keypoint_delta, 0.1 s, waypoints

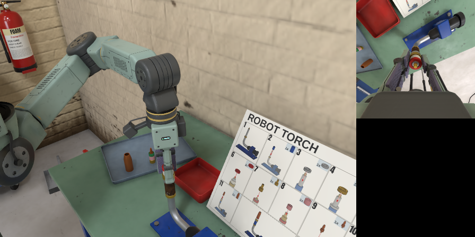R -55 472 556, 0 100 0, 16 0 -99, 28. Base. Camera 673, -3 51 86, 100 7 0

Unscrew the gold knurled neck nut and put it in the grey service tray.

R499501500476500472526500529 B500500500
